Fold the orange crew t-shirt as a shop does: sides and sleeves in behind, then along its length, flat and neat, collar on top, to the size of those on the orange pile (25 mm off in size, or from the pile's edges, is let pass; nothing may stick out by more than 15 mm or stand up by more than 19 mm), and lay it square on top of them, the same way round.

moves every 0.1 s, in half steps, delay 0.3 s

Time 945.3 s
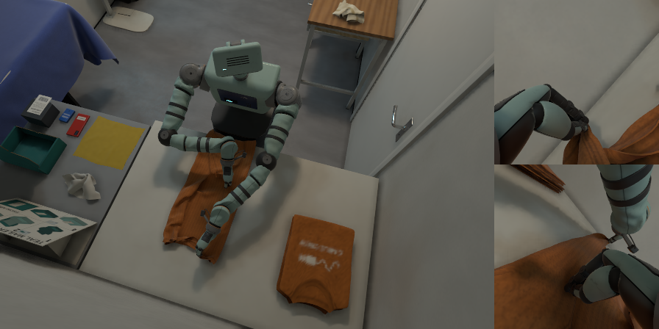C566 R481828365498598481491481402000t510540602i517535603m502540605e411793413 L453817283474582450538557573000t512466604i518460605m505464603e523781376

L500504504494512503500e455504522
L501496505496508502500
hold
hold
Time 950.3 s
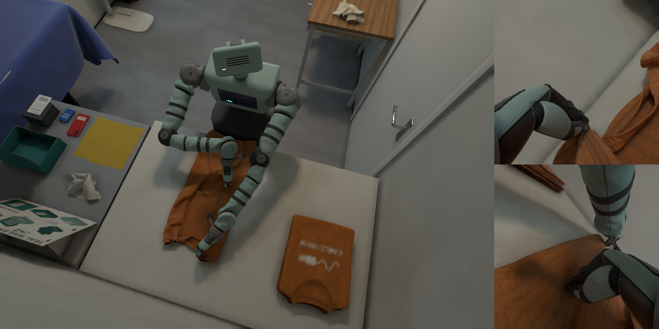C566 R481828365498598481491481402000t510540602i517535603m502540605e411793413 L452822283463577448545563563000t512466604i518460605m505465603e516784380

L502492508t503485493i498509495m499500499
L502488508t502501499i500494500m499487502
L503486506t501514501i500482502m500477503
L504484505500500500500t502517501i502482501m500477503
L502480504t501519501i501484498m499479501
L502476504t501514499i501489497m498485499
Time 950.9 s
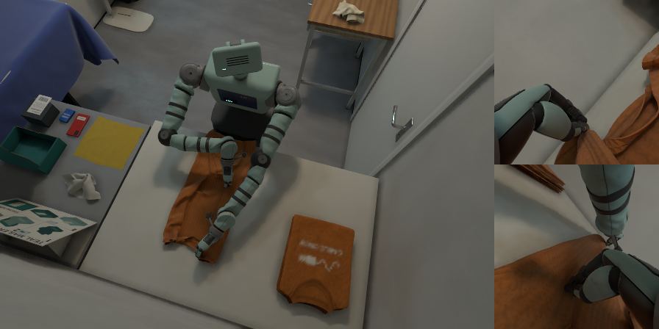C566 R481828365499598481491481402000t510540602i517535603m502540605e411793413 L452821283464578448545563563000t512466603i516455605m504461603e518784379

L502472504t500505500i500495499m499494500
L502470504t500499500i500501500m500501500
L501466505i500503501m500504500
L507458508504496498500t500497500i500503501m500504500
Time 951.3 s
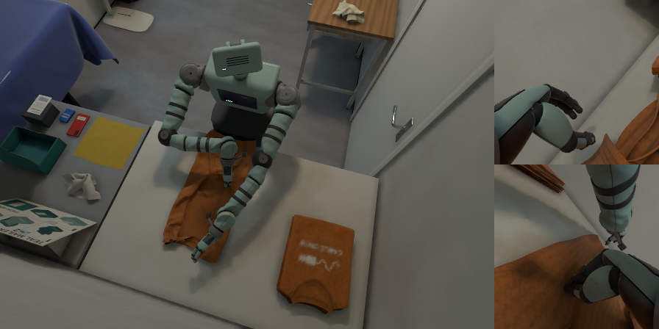C566 R481828365499598481491481402000t510540602i517535603m502540605e411793413 L451818282464578448545563563036t513485604i518436604m503435605e519782378

L511452513506494497500
L515462527507492495500e553504484
L519476539507492495500e557518489
L520482541506492497500
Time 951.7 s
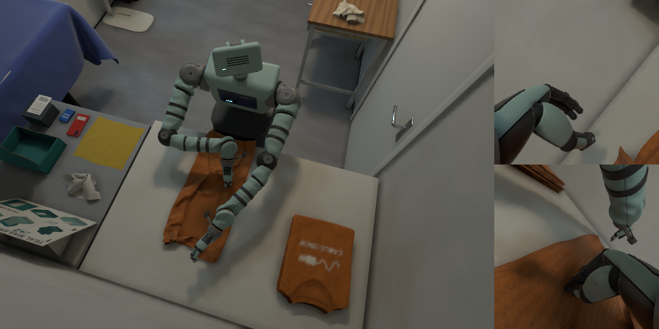C566 R481828365499598481491481402000t510540602i517535603m502540605e411793413 L452810282466579449544561565032t513483604i518439605m503439605e524779375

L518484540506492497500
L518488540507492495500
L517490542507492495500
L512494544506496497500
